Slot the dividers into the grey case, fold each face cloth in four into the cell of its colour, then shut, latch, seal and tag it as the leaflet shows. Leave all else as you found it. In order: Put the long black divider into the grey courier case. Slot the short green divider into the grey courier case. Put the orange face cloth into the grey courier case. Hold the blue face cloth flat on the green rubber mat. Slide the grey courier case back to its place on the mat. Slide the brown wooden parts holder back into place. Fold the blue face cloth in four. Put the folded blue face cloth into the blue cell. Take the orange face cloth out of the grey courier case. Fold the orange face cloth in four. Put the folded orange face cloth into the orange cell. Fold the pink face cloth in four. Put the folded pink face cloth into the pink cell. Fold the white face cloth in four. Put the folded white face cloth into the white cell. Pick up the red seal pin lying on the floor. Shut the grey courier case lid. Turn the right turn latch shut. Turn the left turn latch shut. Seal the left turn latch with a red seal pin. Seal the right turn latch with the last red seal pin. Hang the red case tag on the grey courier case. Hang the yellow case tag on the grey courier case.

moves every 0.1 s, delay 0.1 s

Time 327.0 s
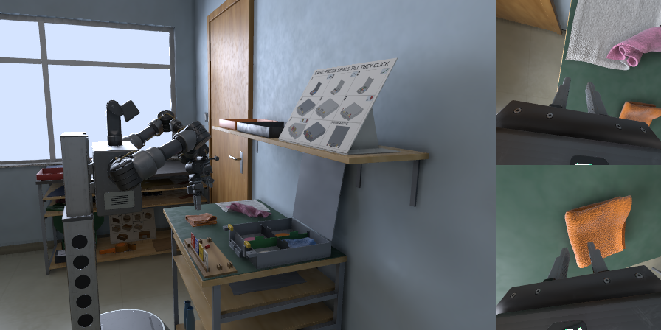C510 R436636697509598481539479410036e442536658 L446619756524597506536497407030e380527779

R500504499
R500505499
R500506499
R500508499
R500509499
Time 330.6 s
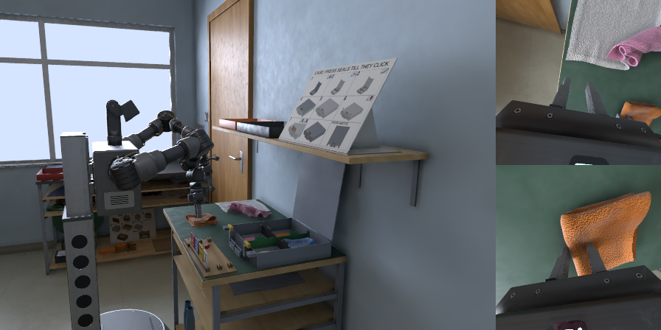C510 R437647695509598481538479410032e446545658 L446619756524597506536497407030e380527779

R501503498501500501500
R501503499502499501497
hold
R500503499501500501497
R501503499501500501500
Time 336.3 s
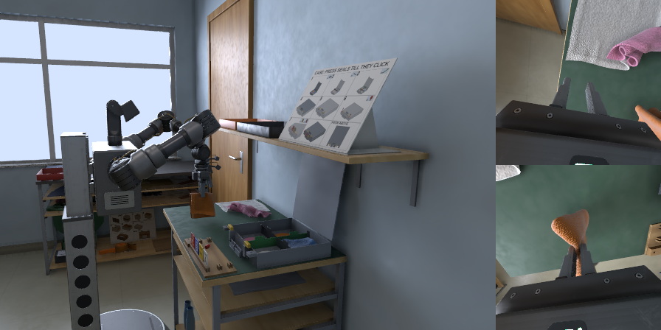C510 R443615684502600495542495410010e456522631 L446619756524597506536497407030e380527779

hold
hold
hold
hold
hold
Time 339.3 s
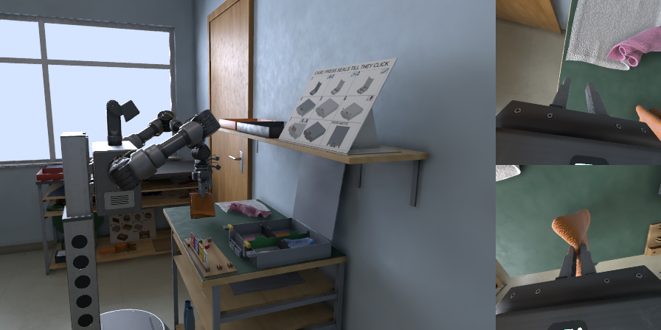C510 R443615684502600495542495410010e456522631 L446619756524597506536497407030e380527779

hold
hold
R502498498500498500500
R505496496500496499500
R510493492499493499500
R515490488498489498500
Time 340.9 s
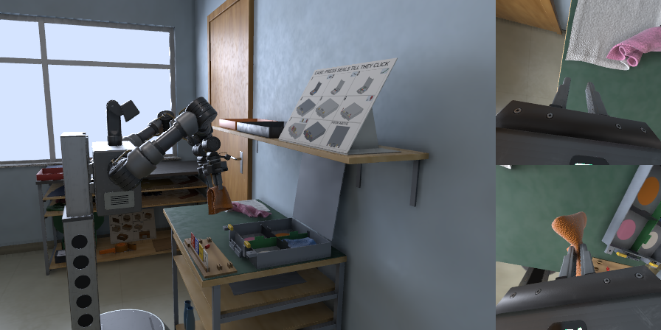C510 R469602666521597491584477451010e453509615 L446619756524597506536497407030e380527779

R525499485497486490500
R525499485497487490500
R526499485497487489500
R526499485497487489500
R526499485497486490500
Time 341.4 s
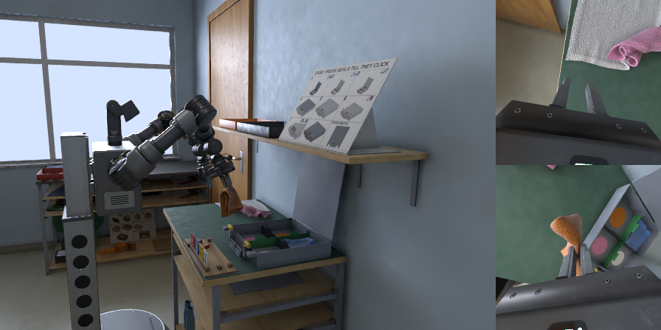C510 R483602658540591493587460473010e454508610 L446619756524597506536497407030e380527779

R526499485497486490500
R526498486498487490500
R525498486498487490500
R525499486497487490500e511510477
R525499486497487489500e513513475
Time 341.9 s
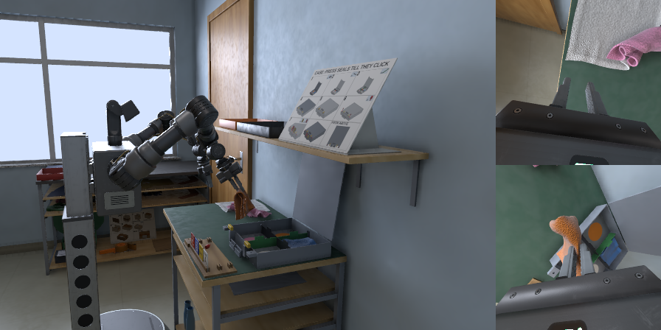C510 R496601651556583501583444496010e457510600 L446619756524597506536497407030e380527779

R527500486498487490500e511512473
R529500486499488491500e512516468
R532501485500490491500e516525462
R535502485501491492500e517532457
R536503484502492492500e514534456
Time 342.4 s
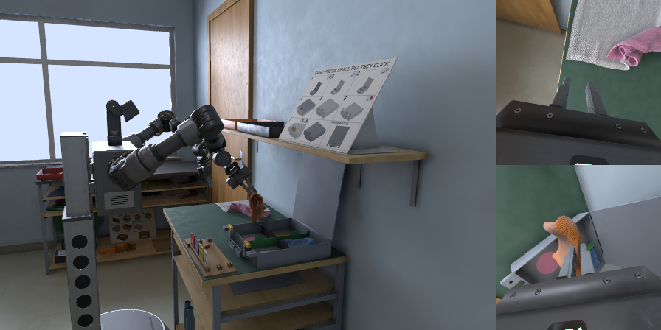C510 R510601645567574511573432511010e463517586 L446619756524597506536497407030e380527779

R537502484502492492500
R536502485502491492500
R535502485502491492500
R534504486502492493500e501532463
R532507487501493495500e501532470
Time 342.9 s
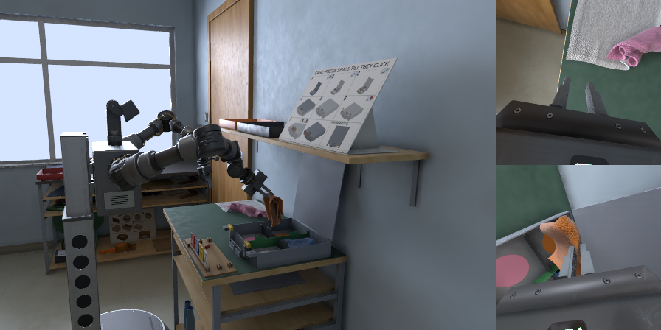C510 R529603637573564524561423519009e467533565 L446619756524597506536497407030e380527779

R525515491499494501500
R517522497497496507500
R509525502496498510500
R505524503496499510500
R503519502497500508500
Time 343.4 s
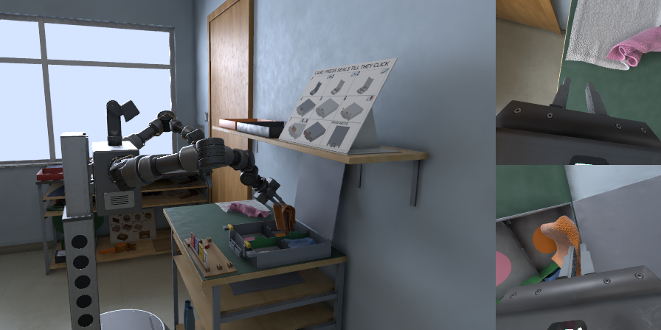C510 R539613634566570527565429526009e469543561 L446619756524597506536497407030e380527779

R502511501498500505500
R500505500499500503500
hold
hold
hold
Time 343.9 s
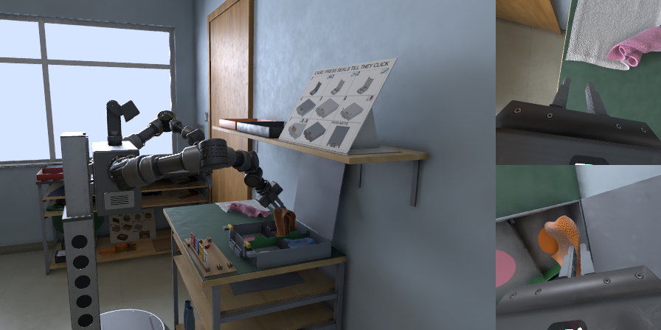C510 R540617634561575525570434528009e471545565 L446619756524597506536497407030e380527779

hold
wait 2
R501499501
R502498501500500499500
R505497502
R507495503500500498500
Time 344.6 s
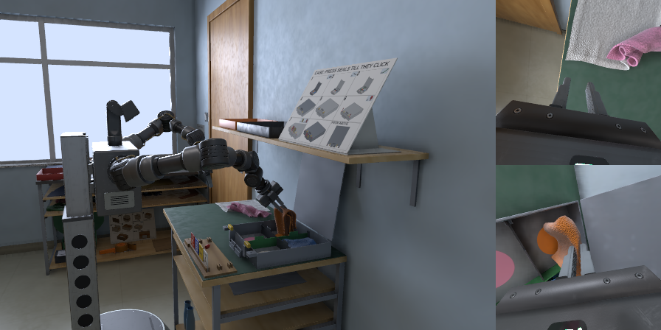C510 R541616635562575525569433527009e471544565 L446619756524597506536497407030e380527779

R510495504
R512497505500500498500
R513499505
R513500505
R514500506
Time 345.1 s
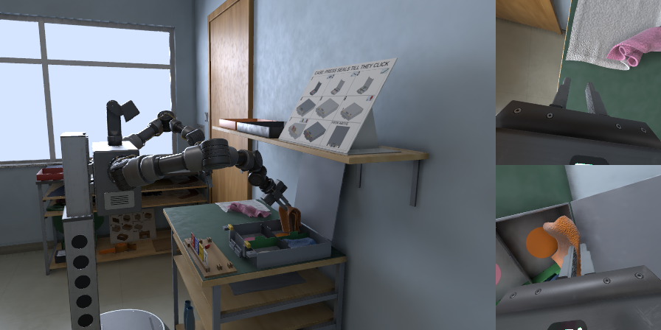C510 R547615637564573525568432527009e472545568 L446619756524597506536497407030e380527779

R514500506500500499500
R514500505
R513500505
R511500504
R509500504
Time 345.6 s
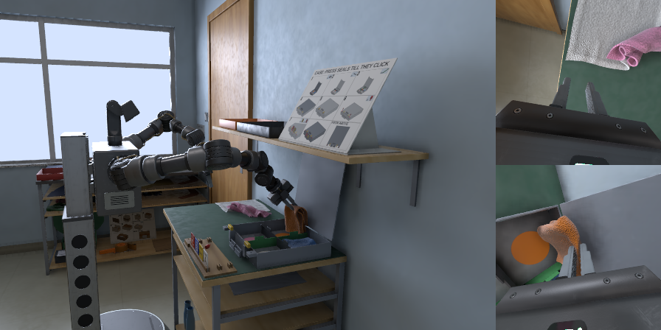C510 R554615640564573525567431527009e474547575 L446619756524597506536497407030e380527779

R507500503501500499500
R504500501
R502500499
hold
hold
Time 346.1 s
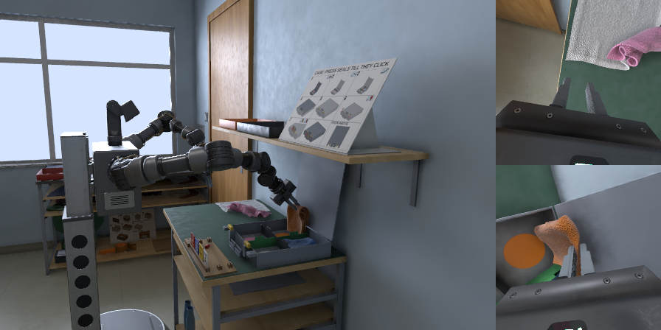C510 R557615641565572526567430527009e475548576 L446619756524597506536497407030e380527779

hold
R499500500
R497500499
R495500498499500501500
R494500498
R493502498499500502500
R495505498499500503500
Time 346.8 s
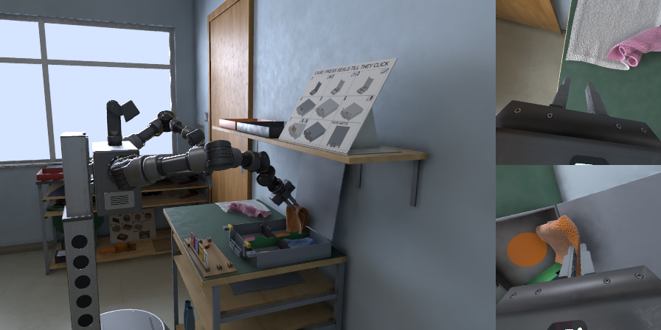C510 R555616640564573525567431527009e474547575 L446619756524597506536497407030e380527779

R499507500499500503500
R501509501499500503500
R500509500499500503500
R498508499499500502500
R494506498
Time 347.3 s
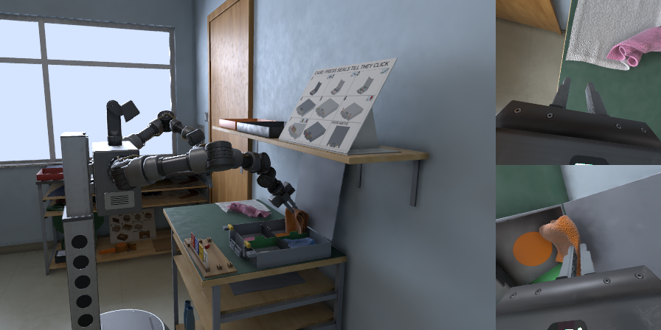C510 R554620640560576524571435528009e475549577 L446619756524597506536497407030e380527779

R492505497
R491504496
R491504496
R491505497
R491505497
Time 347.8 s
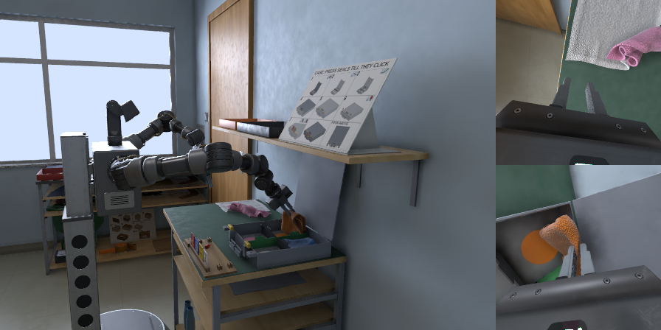C510 R550622639560577524571436528009e475549574 L446619756524597506536497407030e380527779

R491506497
R491505496
R491506496
R491506497
R492506497
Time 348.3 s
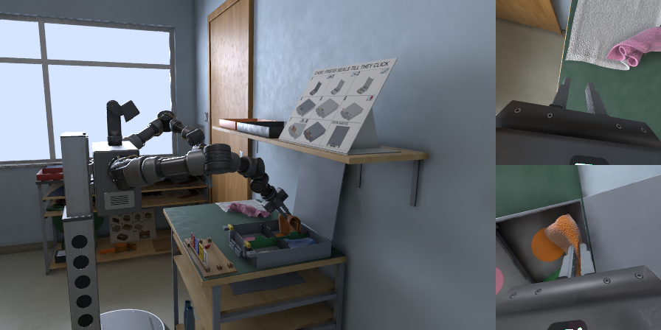C510 R545625637560576524571436528009e474550570 L446619756524597506536497407030e380527779

R492505497e499498497
R492505496
R491505497
R492505497
R493505498
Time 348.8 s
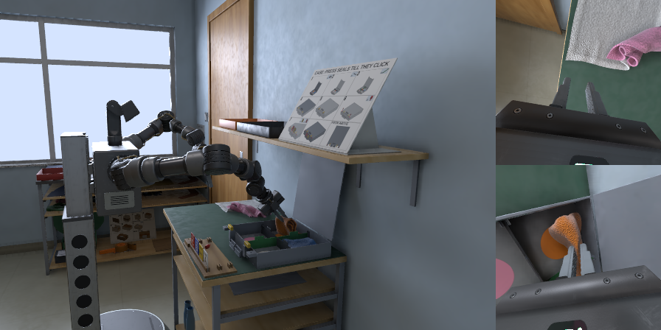C510 R541628635560576524571436528009e473550567 L446619756524597506536497407030e380527779

R496503498
R497502499
hold
hold
hold
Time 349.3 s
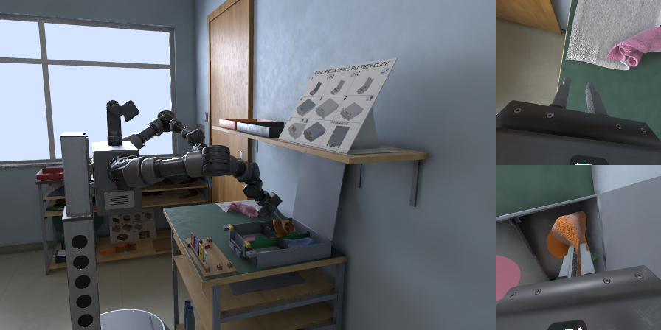C510 R539630634560577524571436528009e473551566 L446619756524597506536497407030e380527779

hold
R499500500500500501500
R498501499
R496502498499500502500
R495503498499500502500
R493504498499500503500
R492506496498500504500
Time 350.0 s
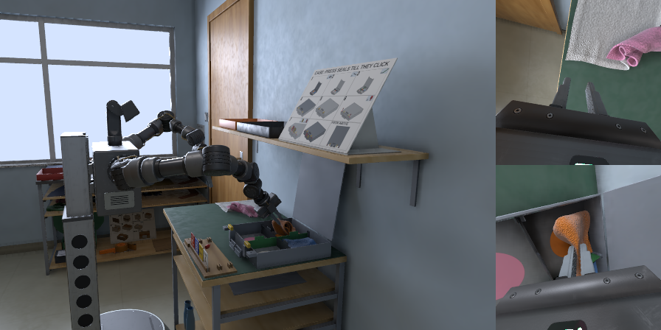C510 R538631634558578523573438529009e473551566 L446619756524597506536497407030e380527779

R492507496498500506500
R492507497497500507500
R493508498497500509500
R494509498496500510500
R494509498496500510500
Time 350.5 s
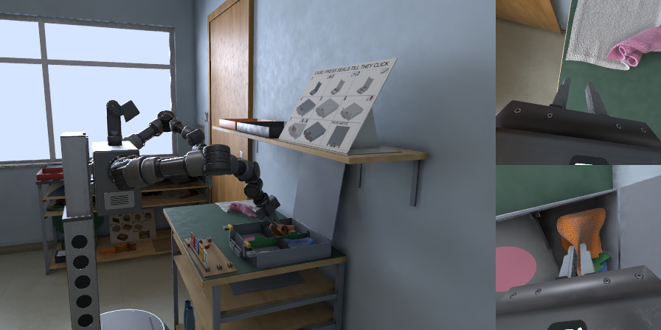C510 R534635632547587519581450532009e474550569 L446619756524597506536497407030e380527779

R495508499496500509500
R497505499497500507500
R498503499
R499501499500500502500
R500500499500500501500
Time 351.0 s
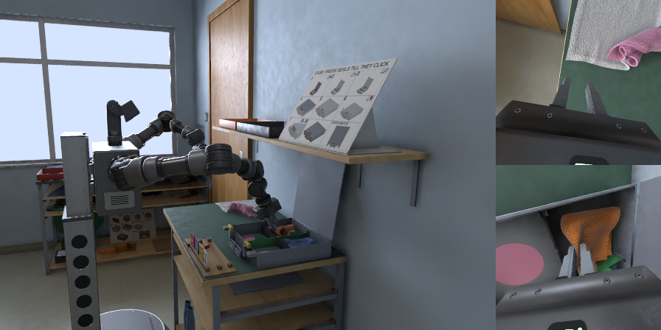C510 R532638631538591515585460534009e475550573 L446619756524597506536497407030e380527779

R500500500
hold
hold
hold
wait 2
R500500500500501501500
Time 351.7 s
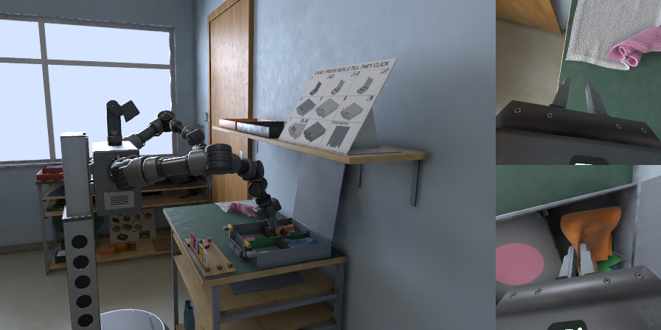C510 R532638631537592515585460534009e475550573 L446619756524597506536497407030e380527779

hold
R499500500499502502500
R499500501498503504500
R499501502498505505500
R499502502498506506500
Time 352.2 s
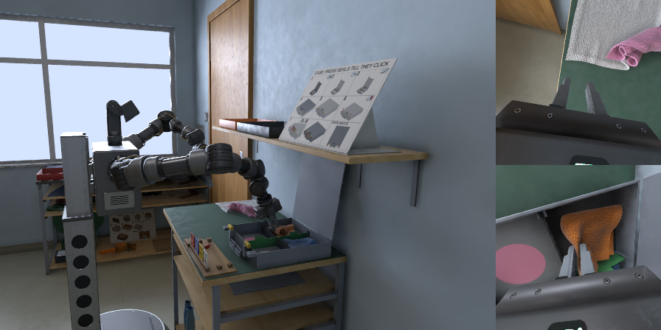C510 R532638632534593512588464531009e475550576 L446619756524597506536497407030e380527779

R499502501498506506500
R499501501499505506500
R499501501499505505500
R499501501499504505500
R499500501499503503500
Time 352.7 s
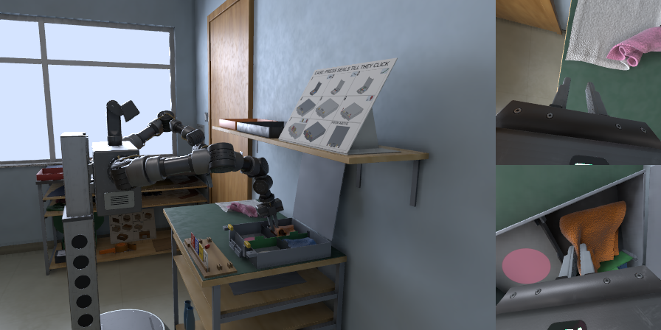C510 R532639632526596507594473523009e476551583 L446619756524597506536497407030e380527779

R499500500499502502500
hold
R500500500
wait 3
R500499500500500500512
R501498500500500501500
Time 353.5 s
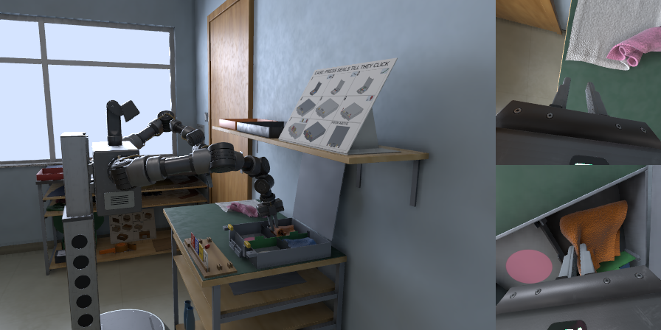C510 R531639632524597505595476521009e476551585 L446619756524597506536497407030e380527779

R501498500
R501497501
R500497501
R500497500
R500497500
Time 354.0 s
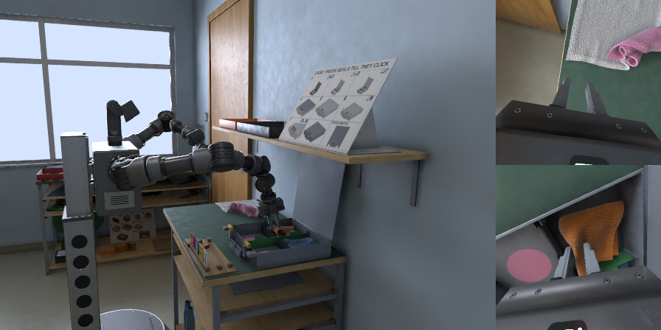C510 R532638633523597505595477521021e476550586 L446619756524597506536497407030e380527779

R500496500500500499500
hold
hold
hold
R500499499500500499500
R500496499501499498500
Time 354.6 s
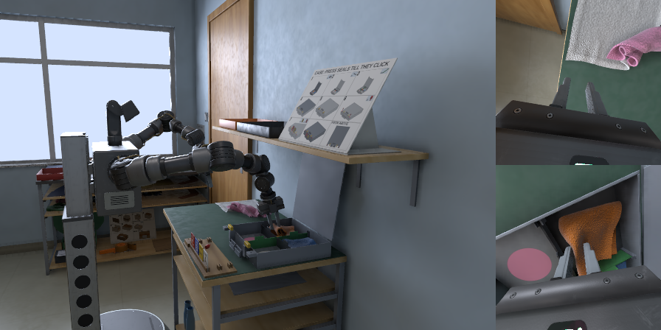C510 R532637633524597505595476521021e476549586 L446619756524597506536497407030e380527779

R499492499501499496500
R499489497501498495500
R500486496502497493500
R501485493503496491500
R501485491503495491500
